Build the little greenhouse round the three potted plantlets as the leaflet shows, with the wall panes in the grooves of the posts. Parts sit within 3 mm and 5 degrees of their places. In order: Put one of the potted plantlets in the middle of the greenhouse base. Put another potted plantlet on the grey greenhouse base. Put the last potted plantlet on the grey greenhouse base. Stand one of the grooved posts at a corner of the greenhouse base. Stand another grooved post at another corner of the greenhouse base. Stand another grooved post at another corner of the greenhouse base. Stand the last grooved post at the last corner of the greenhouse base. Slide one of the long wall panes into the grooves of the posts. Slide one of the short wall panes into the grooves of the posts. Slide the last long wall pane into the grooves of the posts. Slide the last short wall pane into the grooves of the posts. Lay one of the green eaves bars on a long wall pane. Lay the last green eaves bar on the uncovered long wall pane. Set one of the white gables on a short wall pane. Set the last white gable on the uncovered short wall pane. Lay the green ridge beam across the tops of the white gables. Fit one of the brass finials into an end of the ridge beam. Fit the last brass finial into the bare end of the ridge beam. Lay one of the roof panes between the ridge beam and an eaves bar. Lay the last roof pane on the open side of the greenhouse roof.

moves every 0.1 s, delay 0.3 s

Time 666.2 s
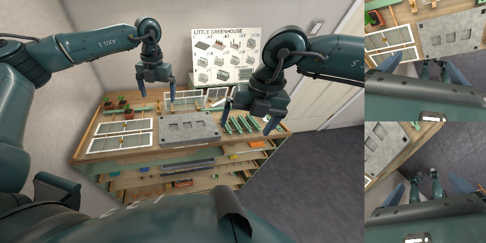C544 R546572318500600499596500473110e608520277 L474571359499600500596501473110e411526321

hold
B502498504
B509493514
B518486527
B527480540
B534475551
B539471559
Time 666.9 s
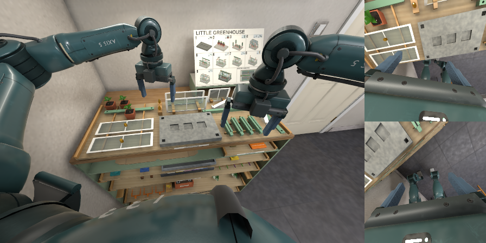C544 R546572318500600499596500473110e608520276 L474571359499600500596501473110e412526321

B542469564
B543469565
B542470563
B538473557
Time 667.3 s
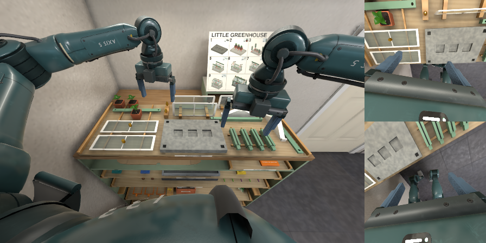C544 R546572318500600499596500473110e607520273 L474571359499600500596501473110e411526321

B532476549
B525481539
B517487527
B509494513
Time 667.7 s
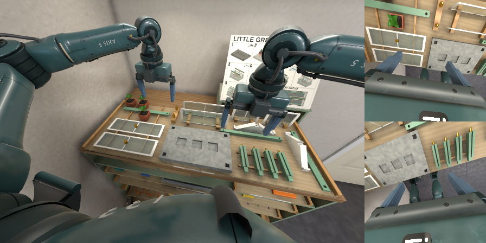C544 R546572318500600499596500473110e607520274 L474571359499600500596501473110e411526321

hold
hold
hold
hold
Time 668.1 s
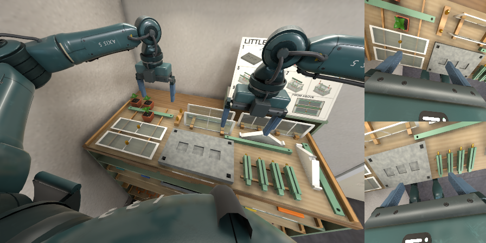C544 R546572318500600499596500473110e608520277 L474571359499600500596501473110e411526320

hold
R511501499 L495506505500500500460
R524501498 L489513511500500500460
R538502498 L483522518500500500461
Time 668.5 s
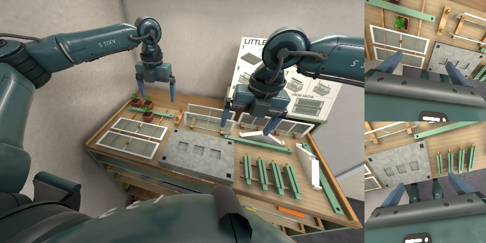C544 R546572318500600499596500473110e608520277 L474571359499600500596501473110e411526321

R548503497 L478528523
R553503496501500500500 L475532525
R551503496 L474532526
R540502497e515502475 L474531526
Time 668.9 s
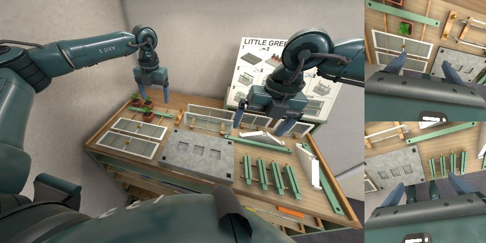C544 R558573317500600499596500473110e614522272 L469578365499600500596501473085e410529320

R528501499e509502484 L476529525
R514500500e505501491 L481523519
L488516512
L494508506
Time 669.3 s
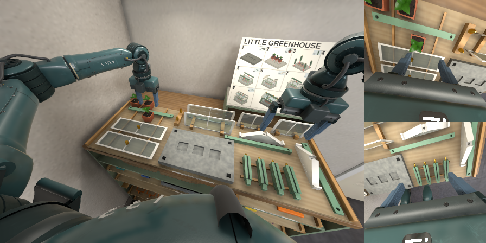C544 R577574316499600500596501473110e624525259 L457592376499600500596501473069e408535320

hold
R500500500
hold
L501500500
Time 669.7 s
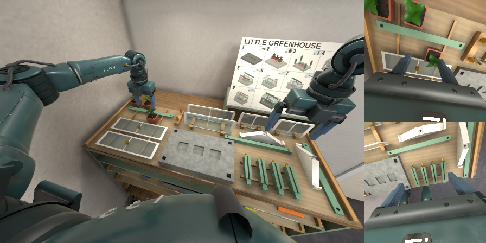C544 R580574316500600500596500473110e625525256 L453598380499600500596501473069e408538320

L506500496500501500500
L512501492500503500500
L515501491500503500500
L514501492500503500500
L508501495
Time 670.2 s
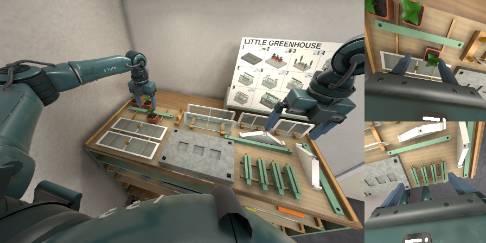C544 R580574316500600500596500473110e625525257 L454598379499600500596501472069e408538320

hold
hold
L500500500
L500502500
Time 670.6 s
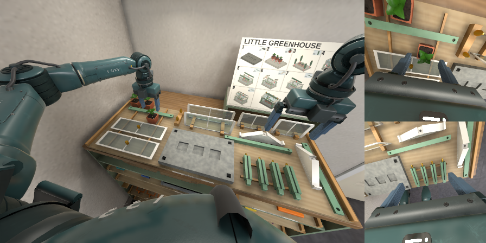C544 R580574316500600500596500473110e625525257 L459598376499600500595501468069e409538321

L500511500
L500521500
L500528500
L500529500
L500526500
L500521500
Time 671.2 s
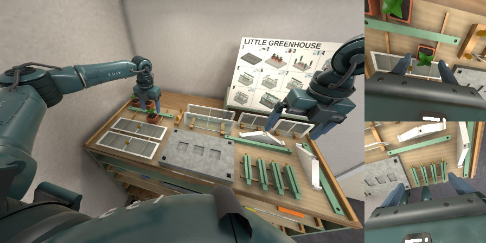C544 R580574316500600500596500473110e625525257 L459603376499600500595501469069e410540321

L500511500
hold
L500500500
hold
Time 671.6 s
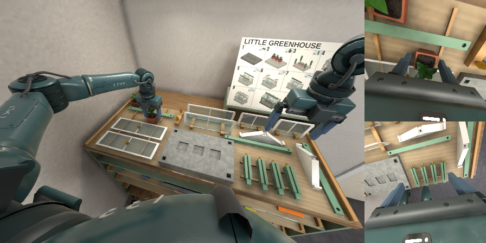C544 R580574316500600500596500473110e625525257 L459614376499600500595501468069e411545321

L500500500500500500460
L500500500500500500460
L500500500500500500460
L500500500500500500460
L500500500500500500490
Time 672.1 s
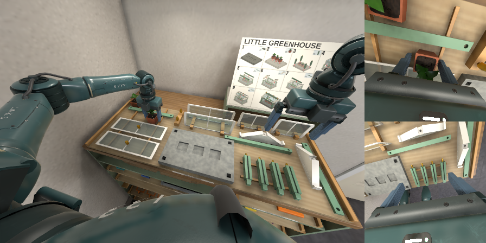C544 R580574316500600500596500473110e625525257 L459615376499600500595501468063e411545321

L500500500500500500490
L500500500500500500490
L500500500500500500490
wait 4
L500488500e500492501
L501477499
L504474496500497500500
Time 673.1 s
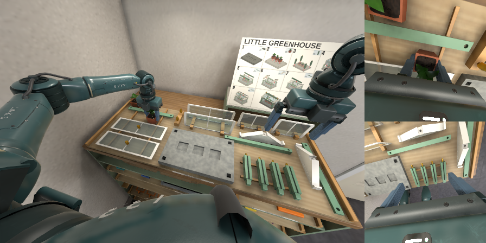C544 R580574316500600500596500473110e625525257 L459615376499600500595501468047e411545321

L509478492500492500500
L519485484499484500500
L529494474499476500500
L537499467500470500500
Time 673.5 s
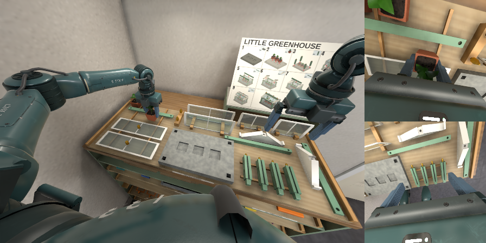C544 R580574316500600500596500473110e625525257 L460608376499600500595501470047e410542321

L541500464500466500500
L542500462500464500500
L542500461499464500500e520497509
L543499462499464499500
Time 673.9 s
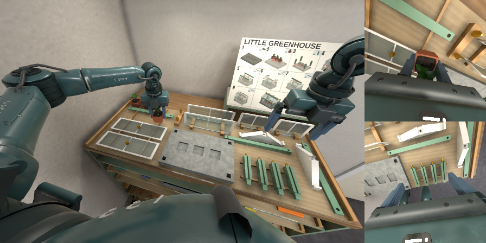C544 R580574316500600500596500473110e625525257 L471604366499600500600501503047e412540322

L543499462500463499500
L543500462500463500500
L542500462500464500500
L539500465499467500500
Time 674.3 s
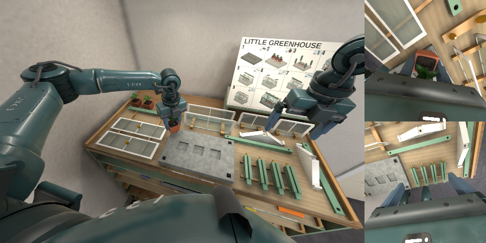C544 R580574316500600500596500473110e625525257 L490603350499600500585501553047e420539326

L534500470499471500500
L523504479500480500500
L513508488500488499500
L505507495500495499500
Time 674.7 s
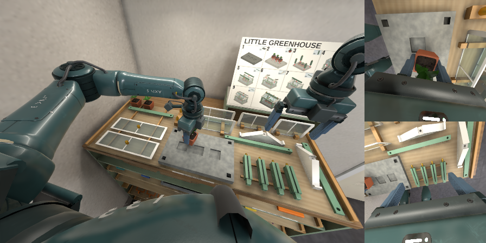C544 R580574316500600500596500473110e625525257 L508604334499600500547500588047e435540329

hold
hold
hold
L500503501501500500500
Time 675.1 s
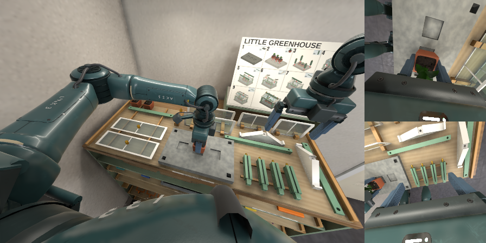C544 R580574316500600500596500473110e625525257 L515606328499600500527500596047e441542330

L499506502502501500500
L499506501
L500504501
L500503500
L500504500
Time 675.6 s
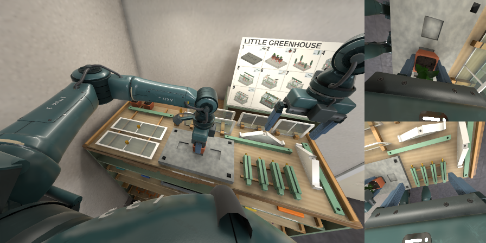C544 R580574316500600500596500473110e625525257 L515607328499600502528499596047e441542330

L500505500
L500505500
L500504500
L500503500
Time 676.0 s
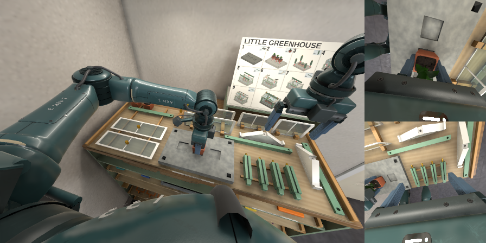C544 R580574316500600500596500473110e625525257 L515609328499600502528498596047e441543330

hold
hold
L500501500501500500518
hold
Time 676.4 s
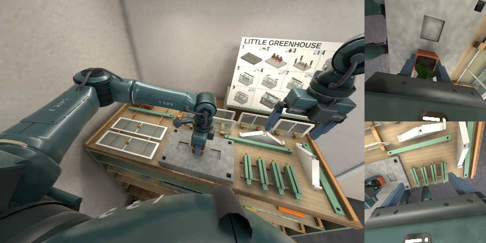C544 R580574316500600500596500473110e625525257 L515611328499600502528498596047e441544330

hold
hold
hold
hold
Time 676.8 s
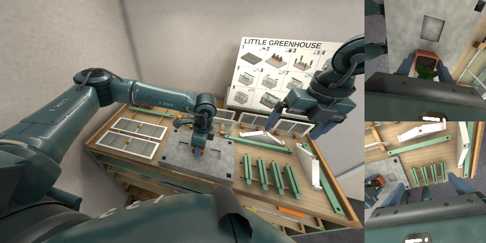C544 R580574316500600500596500473110e625525257 L515611328499600503528498596061e441544330

L500488500500500500503
L500475500
L500463501
L497459504499498500500
L488466514499492499500
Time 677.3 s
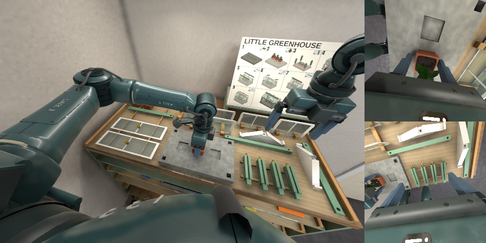C544 R580574316500600500596500473110e625525256 L515609328499600503528498596066e441543330

L479479524499486497500
L471490533499480496500e467496495
L467496540499477495500e462497492
L464499543500475494500
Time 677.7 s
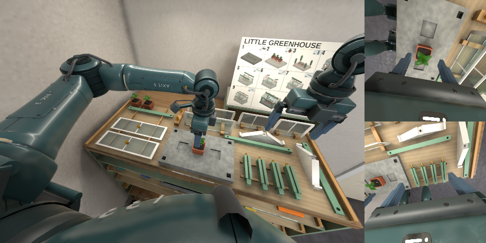C544 R580574316500600500596500473110e625525257 L513594331500600502523498597068e438536330

L463500543500475494500
L463498544501475495500
L463500544502475495500
L463500544503475495500
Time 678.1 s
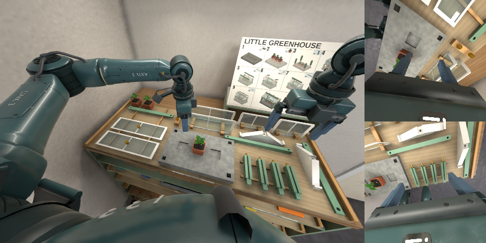C544 R580574316500600500596500473110e625525257 L499591347507600502490499600068e422535326

L462501545503475495500
L462503545503475495500
L463505545504475495500
L463507544504475496500
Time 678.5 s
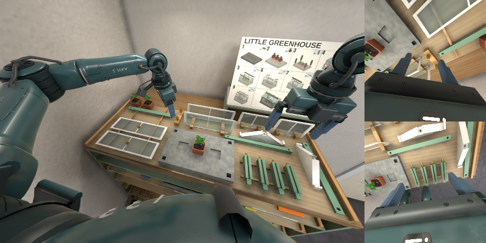C544 R580573316500600500596500473110e625525257 L482590365513599509454499589068e411536322

L462509544505476496500
L462511544505476497500e500503500
L464511542505477497500e503502501
L472510533504482498500
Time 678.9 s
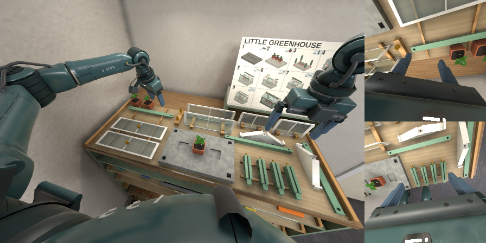C544 R580573316500600500596500473110e625525257 L466592385515597519424499566068e406539319

L481508522503488499500
L491504511502494500500
L498501504
hold
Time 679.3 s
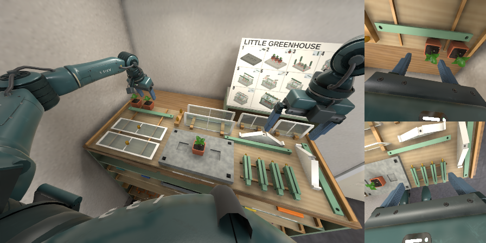C544 R580574316500600500596500473110e625525257 L450598401512595530407500538068e407541320

hold
L500511499501500500500
L500522498
L500529498
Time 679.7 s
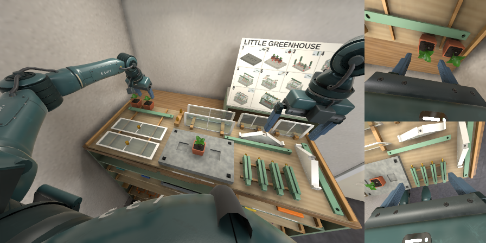C544 R580574316500600500596500473110e625525257 L448599404510594532406499533068e408542320

L501529499
L500526500
L500521500
L500512500
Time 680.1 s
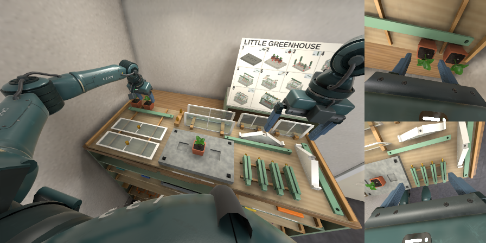C544 R580574316500600500596500473110e625525257 L448607404510594532406499533068e408545320

hold
hold
hold
L500500500500500500460
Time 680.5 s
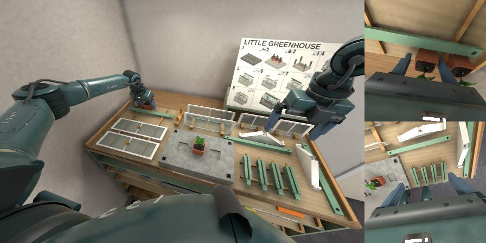C544 R580574316500600500596500473110e625525256 L448616404510594533406499533068e409549320

L500500500500500500460
L500500500500500500460
L500500500500500500460
L500500500500500500460
L500500500500500500490
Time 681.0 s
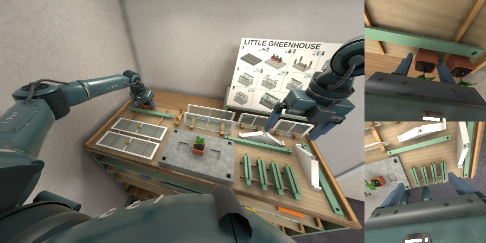C544 R580574316500600500596500473110e625525257 L448616404510594533406499533056e409549320

L500500500500500500490
L500500500500500500490
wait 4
L500489500
L500478499
L503473496500502500500
L507476490500506500500
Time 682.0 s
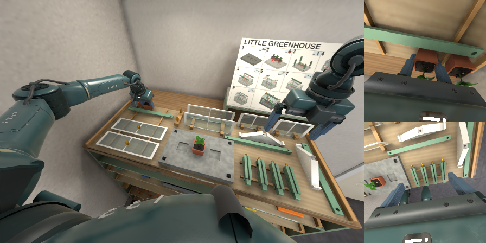C544 R580574316500600500596500473110e625525257 L448616404510594533406499533047e409549320

L515485480500513500500
L522495469500519500500
L529499460500524500500
L532500455499527500500
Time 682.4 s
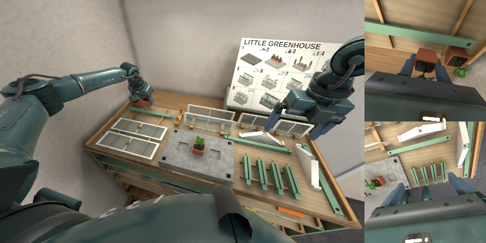C544 R580574316500600500596500473110e625525257 L449606402511594532407499537047e407545319

L534500453499529500500
L534500452499530500500e493499495
L534500451499529500500e497499498
L534500451500529500500e500500500
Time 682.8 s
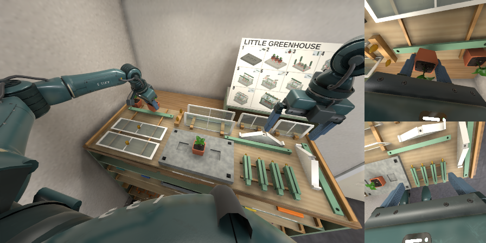C544 R580574316500600500596500473110e625525257 L461604386521594527424498565047e401545315

L533500451500529500500e503501502
L533501452499530500500e507502505
L533500452499530500500e511501508
L532500452499529500500e513502509
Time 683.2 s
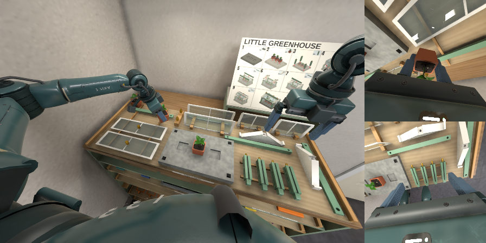C544 R580574316500600500596500473110e625525257 L476604365530594515459498591047e399544314

L529500456499526500500e516503510
L525501461499523500500e517502510
L517505473500516500500e512502507
L510508486500508499500
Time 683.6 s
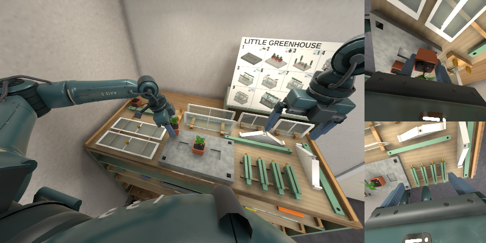C544 R580574316500600500596500473110e625525257 L490604345533594500502499600047e403544317

L504506495500503499500
hold
L500500500
hold
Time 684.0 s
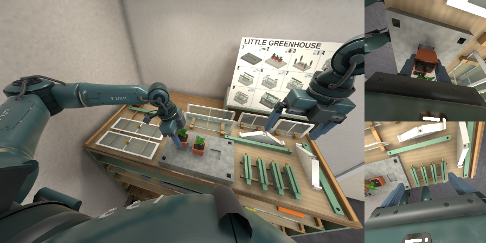C544 R580574316500600500596500473110e625525257 L498606333532594492527499596047e408546320

hold
L500504500500500501500
L500508500
L500508500
L500506500
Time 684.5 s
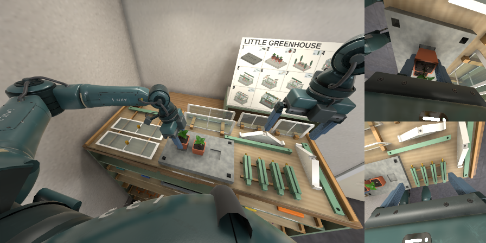C544 R580574316500600500596500473110e625525257 L499607332532594492527499596047e409546320

L500505500
L500505500
L500504500
L500503500
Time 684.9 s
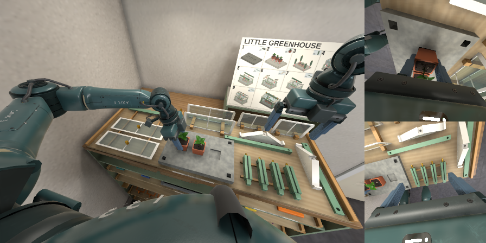C544 R580574316500600500596500473110e625525257 L499610332531595492527500596047e409547320

hold
hold
L500501500500500500517
hold
hold
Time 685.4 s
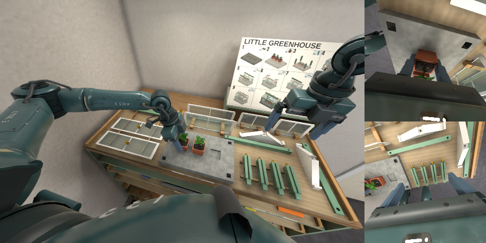C544 R580574316500600500596500473110e625525257 L499611332532594491528500596047e409548320

hold
hold
hold
hold
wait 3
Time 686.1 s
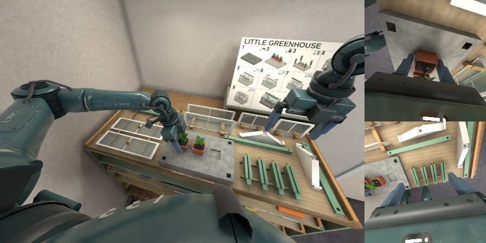C544 R580574316500600500596500473110e625525257 L499612332532595491527500596063e409548320

L500487500500500500504
L500473500
L498462501
L495458505500498501500
L486468516500491501500
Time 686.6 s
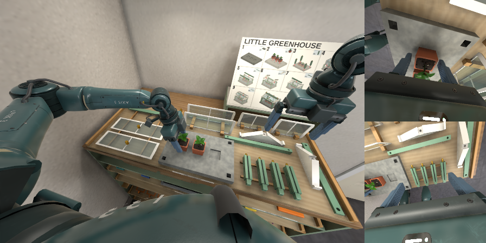C544 R580574316500600500596500473110e625525256 L499608332532595492527499596068e409548320

L477483528500484500500
L467494538499479499500
L462499544500475499500e478496485
L460502546500473500500e481496486
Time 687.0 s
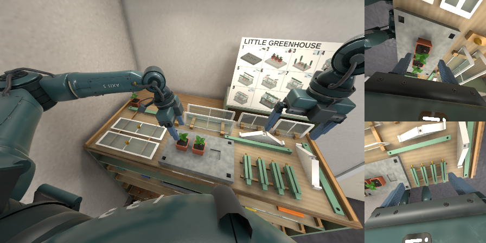C544 R580574316500600500596500473110e625525257 L494593337532595495519499598068e406541319

L459502547500473500500
L459502547500474500500
L459502547500474500500
L459502547501474501500
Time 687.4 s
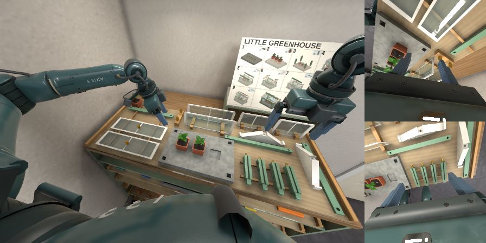C544 R580574316500600500596500473110e625525257 L478593356532594506481500598068e397540313

L458502546501474501500
L458502546501473500500
L458502546501473500500
L459502546501474500500e510498509
